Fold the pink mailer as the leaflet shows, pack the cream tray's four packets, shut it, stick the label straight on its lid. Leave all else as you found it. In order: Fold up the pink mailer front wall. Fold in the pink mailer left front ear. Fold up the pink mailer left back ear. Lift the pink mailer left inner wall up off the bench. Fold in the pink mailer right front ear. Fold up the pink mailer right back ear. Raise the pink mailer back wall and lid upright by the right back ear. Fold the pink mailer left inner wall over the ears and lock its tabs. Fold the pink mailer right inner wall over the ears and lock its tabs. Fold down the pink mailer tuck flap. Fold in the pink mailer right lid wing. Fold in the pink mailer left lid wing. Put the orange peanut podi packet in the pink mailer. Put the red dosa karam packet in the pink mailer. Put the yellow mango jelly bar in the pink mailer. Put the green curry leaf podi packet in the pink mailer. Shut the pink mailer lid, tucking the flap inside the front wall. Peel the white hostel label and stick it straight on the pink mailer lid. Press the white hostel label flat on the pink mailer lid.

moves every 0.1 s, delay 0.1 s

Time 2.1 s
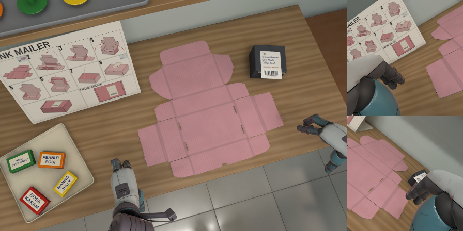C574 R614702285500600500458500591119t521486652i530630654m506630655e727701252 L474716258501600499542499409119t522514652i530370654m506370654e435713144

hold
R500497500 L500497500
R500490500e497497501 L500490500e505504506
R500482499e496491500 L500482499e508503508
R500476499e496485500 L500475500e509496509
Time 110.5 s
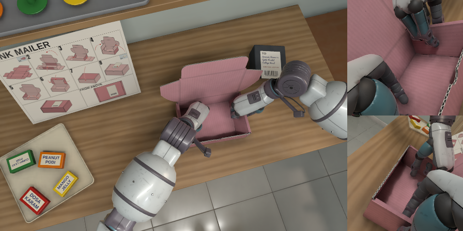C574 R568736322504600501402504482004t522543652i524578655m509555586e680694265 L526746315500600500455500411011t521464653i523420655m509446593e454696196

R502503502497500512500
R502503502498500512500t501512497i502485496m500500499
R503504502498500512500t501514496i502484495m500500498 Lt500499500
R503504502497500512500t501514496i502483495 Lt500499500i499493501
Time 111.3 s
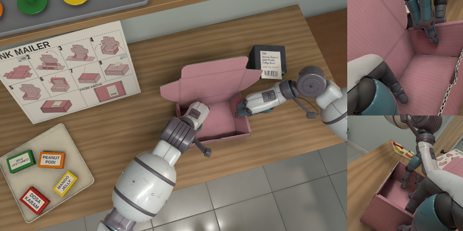C574 R569735322471596495406471483000t521546652i523578655m509555582e690705258 L526746315500600500455500411012t521464653i523419655m509446593e454697196

R499504502499500502500 Lt500499500
Rt503517494i504476491 Lt501500500
Lt501500500i499495501
Lt501500500
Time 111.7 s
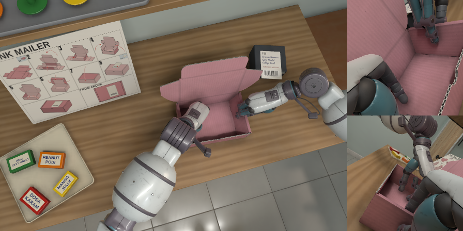C574 R570735322467594495407466484000t522546652i523578655m509556581e691707257 L526746315500600500455500411012t521464653i523419655m509446593e454697196

R499505502500499496500m500500498 Lt500500501
R498506502501499491500 Lt500499500
R497507502502500490500t503515495i504477492
R498508502502500492500 Lt500501500
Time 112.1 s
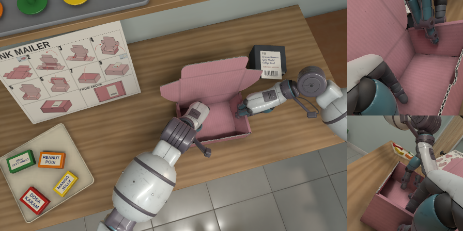C574 R569735322474596496405474483000t522546652i523578655m509556579e689705258 L526746315500600500455500411012t521464653i523419655m509446593e455697196

R499510502501500493500 Li499496501
R499512503500500494500
R499518502i503478493
R500524502t501516494
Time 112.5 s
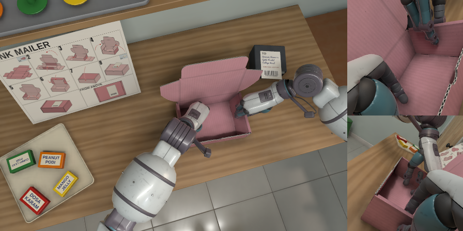C574 R569735322481598497403481483001t522545652i524578655m509556579e687702260 L526746315500600501455501411012t521464653i523419655m509446593e454697196

R500530502 Li499497501
R500534502
R500529503
R501529503
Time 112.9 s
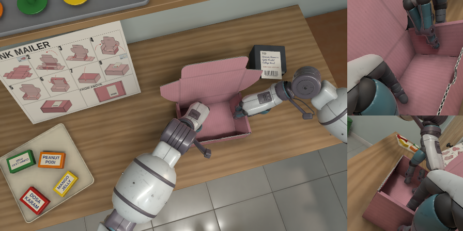C574 R569738322480598498403480483003t521545652i523580655m509556578e687703260 L526746315500600501455501411012t521464653i523418655m509446593e454697196

Lt501501501i499498501
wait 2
Lt501502500i499499500
R501529503
R501532503 Li500499499
R500534502e499506498 Lt502502500
R500536502
R501537502 Lt502503501
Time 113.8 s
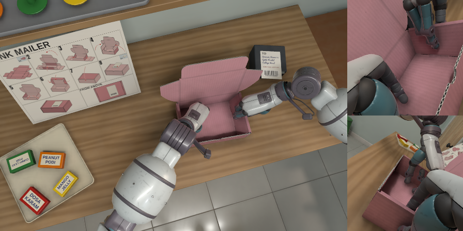C574 R569738322480598499404480483004t522544652i523579655m509557577e687703260 L526746315500600501455501411011t521463653i523418655m509446593e454697196

Li500501500
hold
Lt502504501i500502500
hold
R501534502t501516496i503479494
R500520502498500496500t501512497i503483495 Li500502499
R499506502498500495500t501510498i502485496 Li500503499
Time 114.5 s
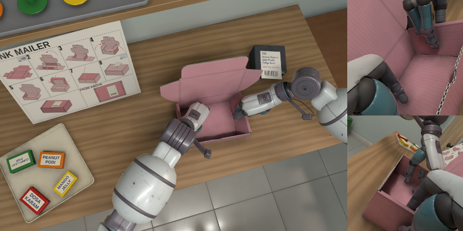C574 R569738322481598499403481482004t522544652i523579655m509557576e687703260 L526746315500600501455501411012t521464653i523418655m509446593e455697196

R498499502500500491500t501508498i502487497
R497494502501500487500t501507498i502489497 Lt502503501
R497494502502500485500t501506498
R497495501503500485500i501490498 Li500500501
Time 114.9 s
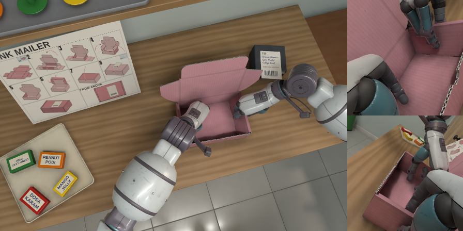C574 R568737322492600499402492482005t522543653i523580655m509556578e684699263 L526747316500600500455500411012t522466653i523421654m509446593e455696196

R498498501502500489500t500505499i501491498e489483508
Ri501491498 Lt501501502
Ri501492498
Rm500500501 Lt500500501i499499500
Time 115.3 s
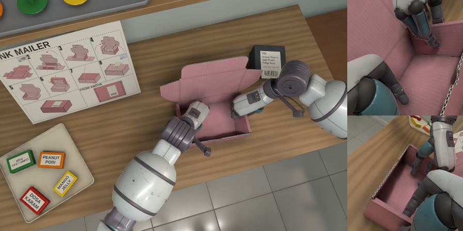C574 R568736322507600501402507483005t522542653i523579655m509556578e679692266 L526746316500600500455500411012t522466653i523421655m509446593e455697196

Rt500507498i501489497m500500502 Li499499500
R501501502500500501500t501514495i503482494m500499503
R501501502500500503500t502522492i504474491m500500501 Li500499500
R501501502498500507500t502522492 Lt500501500
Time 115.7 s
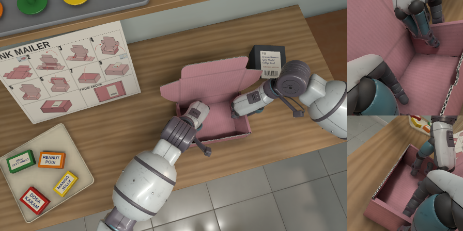C574 R568736322506600501402507483004t522543653i523579655m509555580e680693266 L526746316500600499455499411011t522465654i523421655m509446593e455696196

R501501502497500511500i504474491m500501498 Li500498500
R502502502497500514500t502522492
R502502502497500514500
R503503502497500514500 Lt499501500
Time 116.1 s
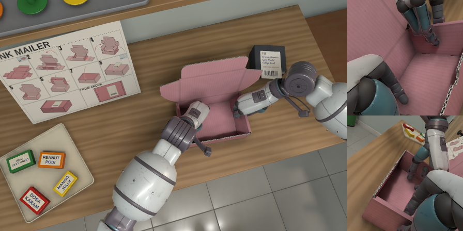C574 R569735322492600499402492483002t522544652i524576655m509556579e684698263 L526746316500600499455499411012t522465654i523420655m509446593e455696196

R503503502497500514500 Li499498501
R503503501497500514500
R503504501497500515500e510518489
R503504501497500515500 Lt500500499
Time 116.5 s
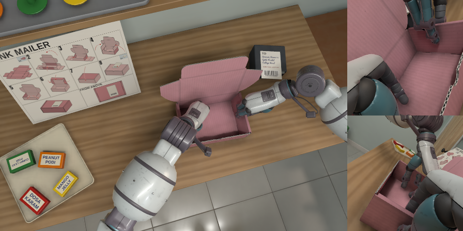C574 R569735323472596495405472483000t522546652i524575654m509556579e689705258 L526746316500600500455500411012t521465654i523421655m509446593e455697196

R502504502497500514500 Lt500499499i499497500
R501503501 Li499496500
R499502501499500503500
Lt500498500
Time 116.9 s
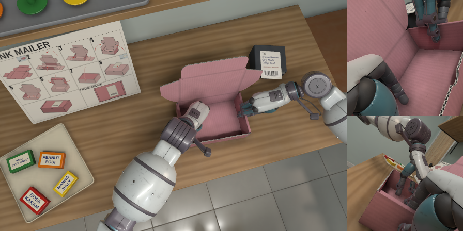C574 R570736323456590492412455485000t522548651i524574654m509556579e692712254 L526747316500600500455501411013t521466653i523421654m509446593e454697196

hold
R498502501500499500500t502516494i503480492 Li499496501
R497502500501499494500i503481493 Lt500498500
R496502500502499488500t502515495i503482493
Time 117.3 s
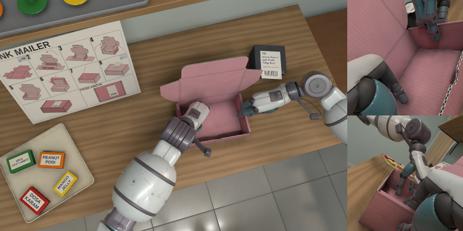C574 R570736323457590493411456485000t522549651i524574654m509556579e692712254 L526747316500600500455500411012t521465653i523420654m509446593e454697196

R496503500502500486500 Lt500497501
R496504501502500486500
R496506501502500487500
R496508500502499489500i503484494e493486508 Li499497501
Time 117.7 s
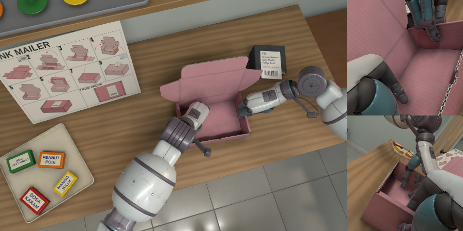C574 R570736323475597496405475483000t522548651i524573654m509556579e689705258 L526746315500600500455500411011t521464654i523419655m509446593e455697196

R497514501e496493504
R498520501500500497500t502515494i502485495e497503500
R499524501t502514495e498508498
R499526501
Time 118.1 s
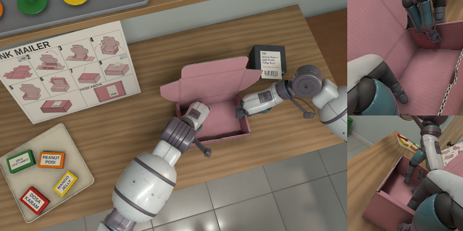C574 R569737322482598498403482483000t522548651i524572653m509556578e687701260 L526746315500600500455500411011t521463654i523419655m509446593e455697196

R499528501
R499529501 Lt500500499
Lt500501499i499499500
R500529501
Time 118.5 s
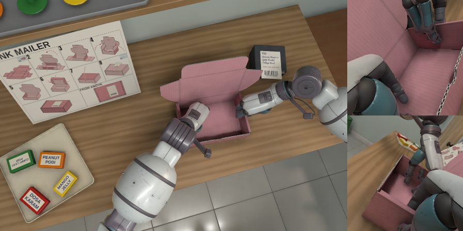C574 R569737323481598499403482483000t522547651i524571653m509557577e687702260 L526746315500600501455501411011t521463653i523419655m509446593e455697196

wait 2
R500532501 Li500499501
R500534501 Lt501501501
R500536501
R500538501 Li500499500
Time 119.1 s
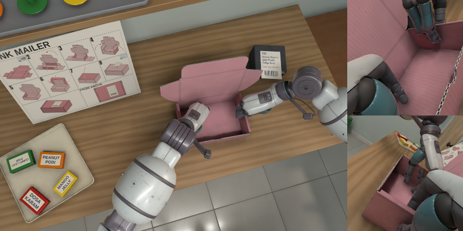C574 R569737323481598499403481483000t522547651i524571653m509557576e687702260 L526746315500600502455502411011t521464653i523419655m509446593e454697195

hold
hold
R500524502497500499500
R500511502 Lt501502501
R499505502497500498500 Lt501502501i500501500
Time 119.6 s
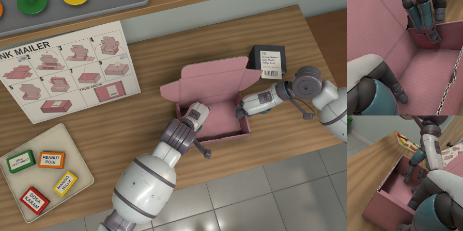C574 R569737323481598499403481483000t522546652i524571653m509557577e687702260 L526746315500600501455501411011t521464653i523419655m509446593e454697196

R498502502499500496500e496492504
R497501502500500494500t502517494i503484494 Li500499500
R497502502500500494500
R498508502500500496500
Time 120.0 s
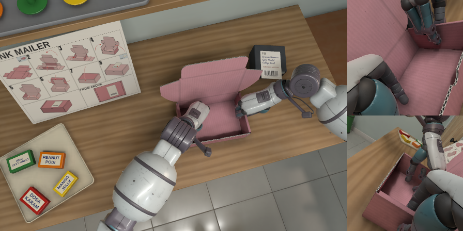C574 R569737323487599498402487483000t522547652i525571653m509556578e686700261 L526746316500600500455500411012t522465654i523420655m509446593e455696196

R499515502
R499522501
R499528501
R499532501 Lt501501500i500499500
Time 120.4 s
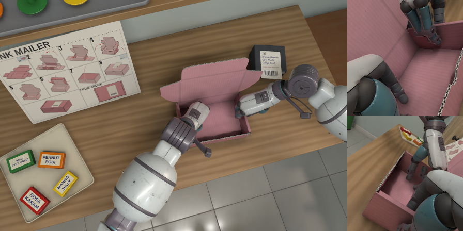C574 R569738323488599500402489483000t522546652i525570653m509557577e685700262 L526746315500600500455500411011t521464653i523419655m509446593e455696196

R500534501 Lt501502500
R500534501
hold
Li500501500
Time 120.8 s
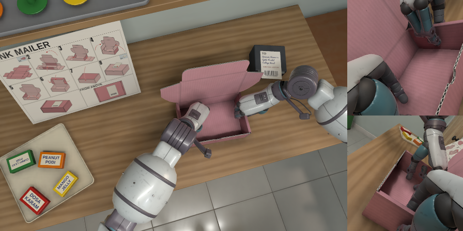C574 R569738323488599501402488483000t523545652i525569653m509557575e685700262 L526746315500600501455501411011t521463653i523418655m509446593e455697196

hold
R501531501t501514496i502490497m500499502 Lt502503501
R500517502498500499500t500505499i500497499m500500501e502502499 L500514502i500501500
R499503502500500500500t500499500i499500500e504497500 L500516502
R499497502i499501500 Li500501500
R499494502 L499516501
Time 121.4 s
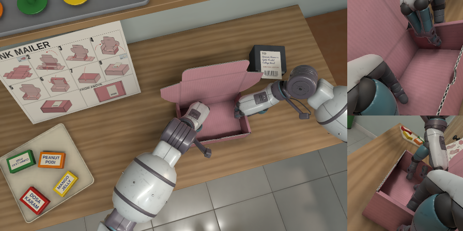C574 R569738323489599501402489483000t522543652i525570653m509557576e686699262 L526746316500600501455500411012t521465653i523420655m509446593e454697196

R499487502t500500499i500501500
R499480503499500501500t500497500i500504500m500500501
R501465505498502504500t500491500i499510500m500500502
R504453508495505508500t499487501i498514501m500498508e509487500 Li500499500
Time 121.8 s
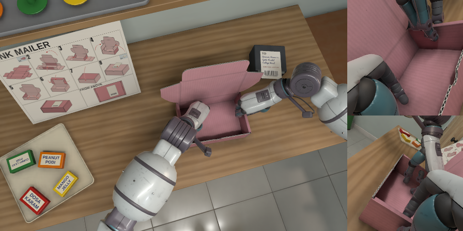C574 R568732323488599501402488483003t522541652i525572653m509557576e686697262 L527746316500600500455500411012t521466653i523421655m509446593e455697196

R508453514492510514500t500486501i498515501m499497512e515493496 Lt502500500
R510461518489513520500t499488501i498514501m499498511e519507490 Li499498501
R512472519488514522500t500490500i499511500m499500507e520516487
R512476519488514523500m500500503e519520485
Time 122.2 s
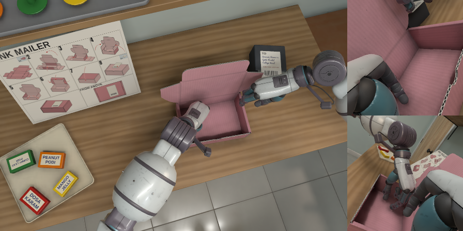C574 R571712327469595494405468497025t522526653i522589654m509554588e691695261 L526746316500600500454500411012t521465653i523420654m509446593e455697196

R511478518488514523500m500500503e518523484 Lt501499501
R510479517488515523500e517524483 Li499497501
R510480517488515523500e514525483 Lt501498501
R509479518488515523500e510526483 Li499497500
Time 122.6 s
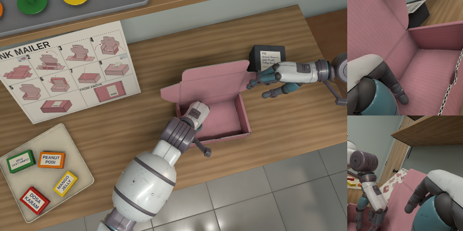C574 R575699333438578489422441523034t521521653i522596654m508554592e699703255 L527746316500600500454500411012t521465653i523421655m509446593e455697196

R504480521488514523500e503527486
R495481524489513522500e493525492 Li499496500
R474489523493509514500
R455497519497504506500 Lt502499500
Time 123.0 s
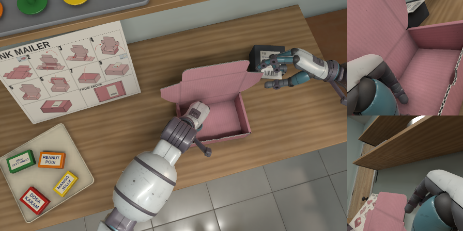C574 R576688341415552493451426546034t522520653i522596654m508554593e700713250 L526746316500600500455500411011t521464654i523420655m509446593e455696196

R450503509
R457507499501500501500e476504509
R474507496510496501500
R489507498520491501500
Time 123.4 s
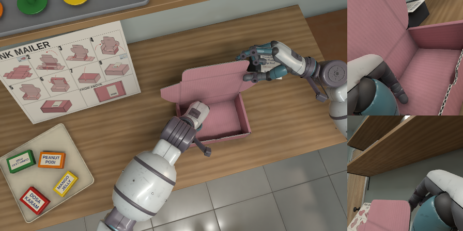C574 R558686345412547494457424549034t522520653i522596654m508554593e687715255 L526746316500600499454499411012t522464654i523419655m509446593e455696196

R497506497527489502500 Lt501500500
R498504493531490502500 Lt501500499i499498501
R498505489533491501500e482509499
R498507489534491500500t497500500i500500501e486504501
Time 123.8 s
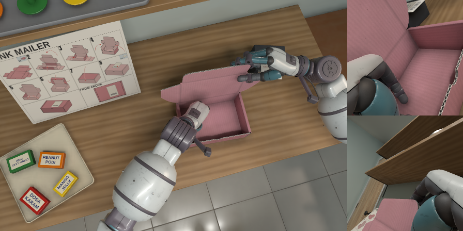C574 R556687342411546500454412513035t524520653i521596654m508554593e676722255 L526746316500600500455500411012t522465653i523420655m509446593e455697196

R498511489534491499500t494500500i500499501m500501501e488502502
R497515490532492497500t491500500
R497518493528494497500t491499500 Lt500498500
R497522494522495497500t490497500i500497500 Lt500497500
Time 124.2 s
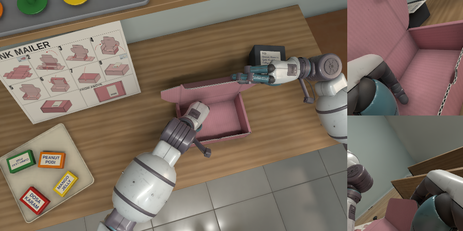C574 R557689337411545512454418466033t526523653i521598655m508555593e672724255 L526746316500600501455501411012t522465653i523420655m509446593e454697196

R497525495t491494500i501497500 L500516500
R497527497501500499500
R498527499494503500500t495491501 Li499497500
R499526500489505501500i501497500m500499500e509515488
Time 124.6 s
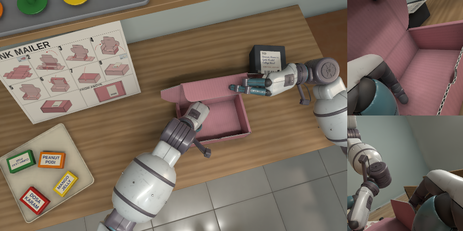C574 R556696334412544518454426451031t519524653i521596655m508555593e672728253 L526746316500600501455501411012t522465653i523420655m509446593e454697196

R499522501488506502500t498492501i500499500
R499520502488506502500t500495500i500501500 Lt500498501
R499513502t503501500i499501500
R499506503498501501500t504504500m500499499
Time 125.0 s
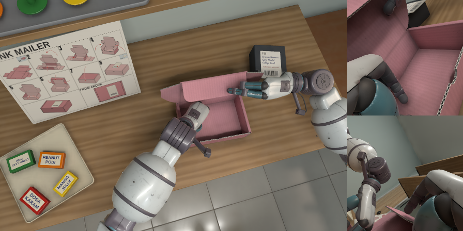C574 R556703333412544518452419466039t516516654i522594655m508555593e675733248 L526746316500600501455501411012t522464653i523419655m509446593e454697196

R499493505509495499500t504504500
R500482506517491496500m500499499
R508472506515492496500e497473518 Li500499501
R520471504508495498500e511477511 Lt500499500
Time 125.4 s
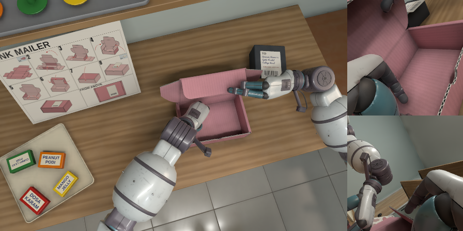C574 R556699333412544518453424455035t521519654i521595655m508554593e673730251 L526746316500600500455500411011t522464654i523419655m509446593e455696196

R540470499e527484502
R550473495e536490495 Lt499499499
R536483497m500501500
R512496500
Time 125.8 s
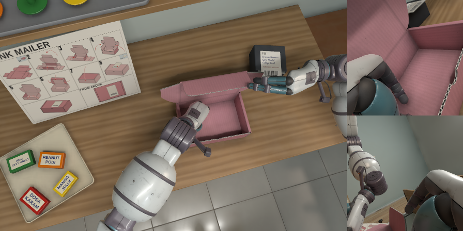C574 R571686332412544518453429447035t521520654i521595655m508554592e683723252 L526746316500600500455500411011t522464654i523420655m509446593e455697196

R498503502
hold
hold
hold
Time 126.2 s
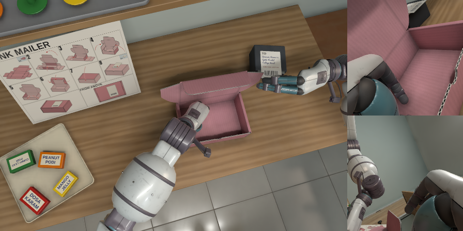C574 R574684331412544518454429448035t521520654i521595655m508555592e685722252 L526746316500600501455501411012t522465653i523420655m509446593e454697196

hold
R499503503
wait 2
Li500497500
Lt499497500
R501504504495504498500t500498500i500503500
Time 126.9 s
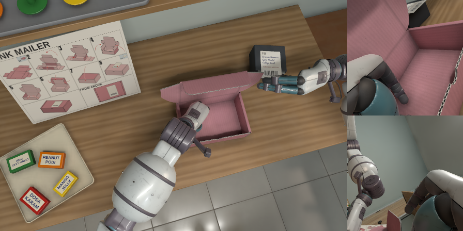C574 R574684331412544518454429448035t521520654i521595655m508555592e685722252 L526746316500600501455501411012t522465653i523419655m509446593e454697196

R505507505487511494500t500494500i500507500
R509509505481517492500t500493500i500507500
R510509505479519491500e541485488
R509509506478519491500e541477491 Lt498498500
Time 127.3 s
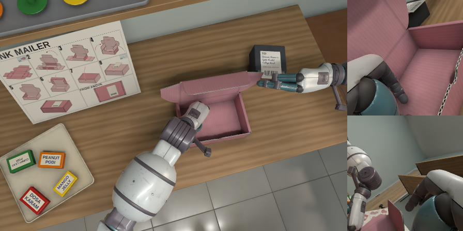C574 R577687332420555522440425472044t521514654i521602655m508555592e693721249 L526746316500600500455500411012t522464653i523419655m509446593e455697196

R509509507478519491500e538470493 Li499499501
R509510507478519491500e535466495
R509509507479519491500e531461497
R508510507479520491500
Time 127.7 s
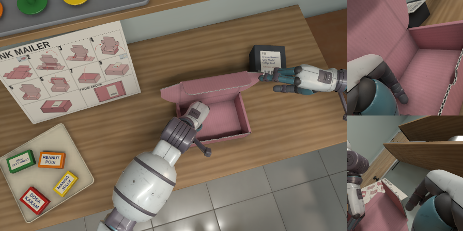C574 R581691334434572521429431513046t521513654i521603655m508555592e708709246 L526746316500600500455500411012t521464653i523420655m509446593e455697196

R508509507479520491500 Li500498500
R509510508478519491500
R509509509478519491500
R509510509479519491500
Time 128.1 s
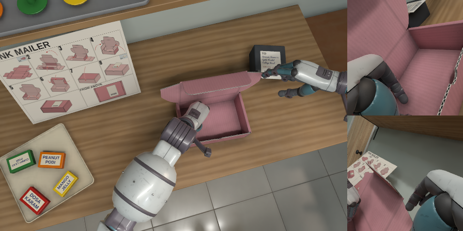C574 R586695335448585511430451552046t521513654i521603655m508555592e716694247 L526746316500600500455500411011t521464653i523419655m509446593e455697196

R508511508479519492500 Li500499500
R507512509478520493500
R506513510479521496500e491489509
R504515510480521500500e495494505
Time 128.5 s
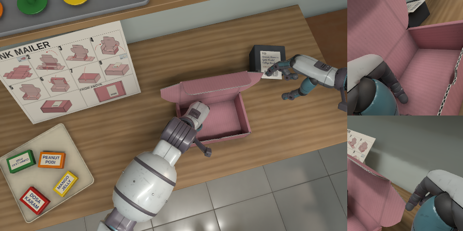C574 R590700337458591496446479581046t521513654i521603655m508555592e714687250 L526746316500600500455500411011t521464653i523419655m509446593e455696196

R502518510482522505500e498501501 Lt499499500i500500501
R498520510486522511500
R494522510490521516500
R487525508493520519500
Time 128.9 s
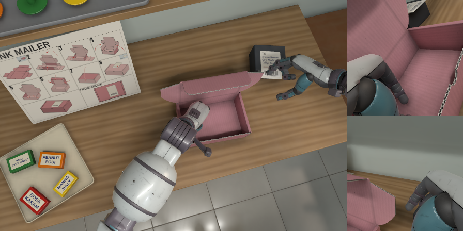C574 R589706340445583489475497597046t521513654i521603655m508555592e713687251 L526746316500600500455500411012t521465654i523420655m509446593e455696196

R476526506496519519500 Lt499498499
R467525501497515514500
R462521497499507507500e481520506
R469514497e484511507
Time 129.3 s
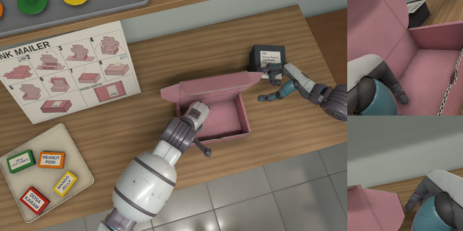C574 R578715341426568499499500600046t521513654i521603655m508555592e712698248 L527746316500600501455501411012t521465653i523420655m509446593e455697196

R484508499
hold
Rm500499501 Li500498500
hold
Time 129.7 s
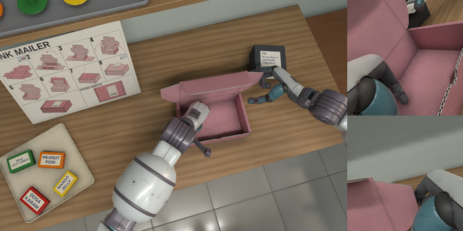C574 R573717340426567500499500600046t521513654i521603655m508555592e708701250 L526746316500600501455501411012t521465653i523420655m509446593e454697196

Lt499497500
R499502501
R505502496 Lt499497500
R512503489499500501500
R513503481499501503500
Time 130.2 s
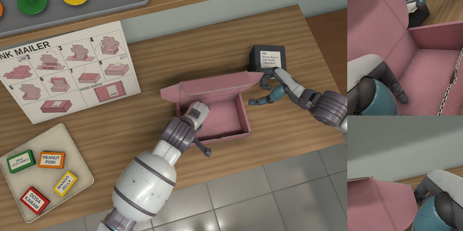C574 R574717339426567500499500600046t521513654i521603655m508554593e709701250 L526746316500600500455500411012t521465653i523419655m509446593e455697196

R508502476500502505500
R501502476500502505500
R495502479500502506500
R490499482500502506500e505507493 Lt499497500
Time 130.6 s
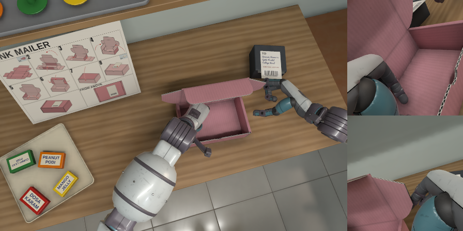C574 R577717328422562502502499600048t521513654i521606655m508554593e716703243 L526746316500600500455500411012t521464653i523419655m509446593e455697196

R485497483500502506500i501495500
R480494487500502506500
R477494491499502506500i501494500
R476494497500502506500
